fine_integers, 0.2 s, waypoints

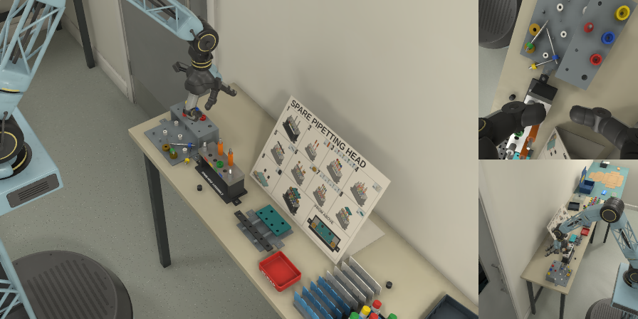R 659 -77 176, -4 -4 -100, 93 38 -5, 28, tips 0 -27 158, 30 124 157, 0 24 160, -30 123 158. Base. Camera -86 -1351 1509, 39 57 -72, 82 -57 0
65881,-7683,17595,-17482,-25988,865,2835,0,-2725,15765,3034,12432,15731,0,2440,16008,-3034,12339,15822,0,0,0

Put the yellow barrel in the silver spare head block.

67111,-2184,17581,-17500,-25927,549,2825,0,-2712,15773,3034,12463,15702,0,2435,16008,-3034,12583,15651,1,0,1
